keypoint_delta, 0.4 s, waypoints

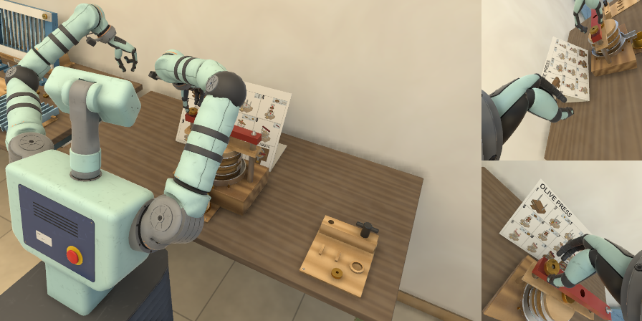R -126 646 1088, 0 100 0, 56 0 83, 39, tips 12 14 104, 20 65 105, 6 65 105. L -363 601 1247, -1 100 -1, -98 -1 -22, 6, tips 13 -26 104, 13 -53 105, 6 -36 62. Base. Camera 1720, 3 62 78, 100 -5 0

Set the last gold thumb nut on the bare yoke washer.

R533465472495500493500500506t501497500i500504500m500503500 L501499499495501499503501501t500500500i500500500m500500500 B500500500
